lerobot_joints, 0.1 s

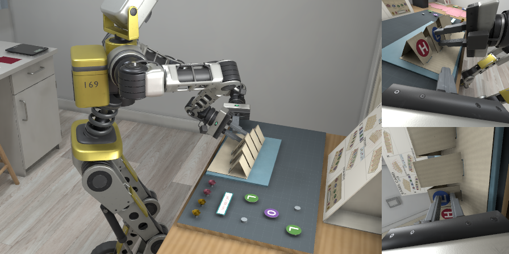R joints 90 -5 -133 97 -134 103 57, 463 -78 65, 75 -51 -42, -38 19 -91, 23. L joints 54 20 -62 50 -59 81 -100, 476 30 40, -33 -84 -44, -93 37 -2, 0. Torso joints 388. Base. Camera -120 -1441 817, 24 86 -44, 97 -26 3
{"right_j1.pos": 89.8, "right_j2.pos": -5.2, "right_j3.pos": -132.7, "right_j4.pos": 97.2, "right_j5.pos": -134.1, "right_j6.pos": 103.2, "right_j7.pos": 57.3, "right_grip.pos": 21, "left_j1.pos": 53.8, "left_j2.pos": 20.0, "left_j3.pos": -62.4, "left_j4.pos": 49.9, "left_j5.pos": -59.1, "left_j6.pos": 81.5, "left_j7.pos": -100.1, "left_grip.pos": 0, "t1.pos": 388.4, "forward.pos": 0.0, "left.pos": 0.0, "turn_left.pos": 0.0}

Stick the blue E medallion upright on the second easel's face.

{"right_j1.pos": 90.3, "right_j2.pos": -3.4, "right_j3.pos": -131.5, "right_j4.pos": 97.6, "right_j5.pos": -133.5, "right_j6.pos": 100.3, "right_j7.pos": 56.0, "right_grip.pos": 21, "left_j1.pos": 53.6, "left_j2.pos": 19.6, "left_j3.pos": -63.4, "left_j4.pos": 48.8, "left_j5.pos": -60.5, "left_j6.pos": 81.0, "left_j7.pos": -100.2, "left_grip.pos": 0, "t1.pos": 387.2, "forward.pos": -0.1, "left.pos": 0.1, "turn_left.pos": 0.0}
